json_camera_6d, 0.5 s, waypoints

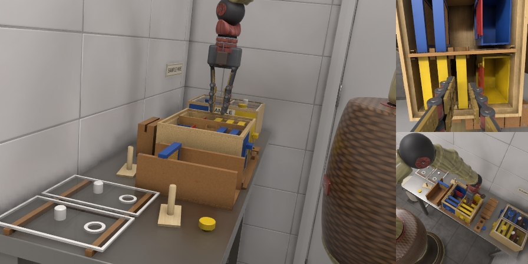R 62 -78 1157, -11 97 24, -96 -17 23, 23. Base. Camera 349, 11 -97 -24
{"arm": {"position": [0.062, -0.078, 1.157], "rotation": [-0.262, 0.200, -0.944, -0.958, -0.168, 0.231], "gripper": 0.023}, "base": [0.000, 0.000, 0.000]}

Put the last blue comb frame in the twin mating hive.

{"arm": {"position": [0.030, -0.089, 1.077], "rotation": [-0.262, 0.198, -0.945, -0.959, -0.165, 0.231], "gripper": 0.023}, "base": [0.000, 0.000, 0.000]}
